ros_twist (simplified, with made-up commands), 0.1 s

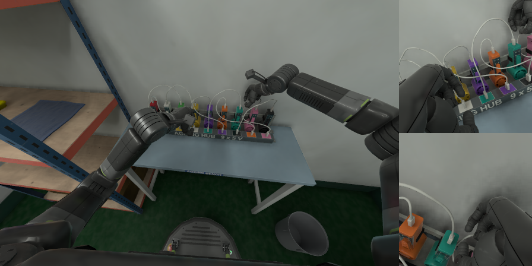R 637 -189 178, 2 26 -97, 100 -7 0, 8, tips 18 30 107, 18 63 108, 6 43 74, -10 40 66, -21 39 59. L 459 48 189, 20 -39 -90, -97 6 -24, 13, tips 18 -27 106, 18 -67 107, 7 -43 75, -10 -40 66, -21 -39 59. Base. Camera 92 4 579, 65 4 -76, 5 -100 0

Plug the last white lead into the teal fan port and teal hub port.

right_twist: {linear: {x: 0.003, y: -0.002, z: -0.002}, angular: {x: 0.00, y: 0.00, z: 0.00}}
right_gripper: {position: 0.008}
right_thumb: {thumb_x: 0.000, thumb_y: 0.000, thumb_z: 0.000}
right_index: {index_x: 0.000, index_y: 0.000, index_z: 0.000}
right_middle: {middle_x: 0.000, middle_y: 0.000, middle_z: 0.000}
right_ring: {ring_x: 0.000, ring_y: 0.000, ring_z: 0.000}
right_little: {little_x: 0.000, little_y: 0.000, little_z: 0.000}
left_twist: {linear: {x: 0.000, y: 0.000, z: 0.000}, angular: {x: 0.00, y: 0.00, z: 0.00}}
left_gripper: {position: 0.013}
left_thumb: {thumb_x: 0.000, thumb_y: 0.000, thumb_z: 0.000}
left_index: {index_x: 0.000, index_y: 0.000, index_z: 0.000}
left_middle: {middle_x: 0.000, middle_y: 0.000, middle_z: 0.000}
left_ring: {ring_x: 0.000, ring_y: 0.000, ring_z: 0.000}
left_little: {little_x: 0.000, little_y: 0.000, little_z: 0.000}
cmd_vel: {linear: {x: 0.000, y: 0.000}, angular: {z: 0.00}}
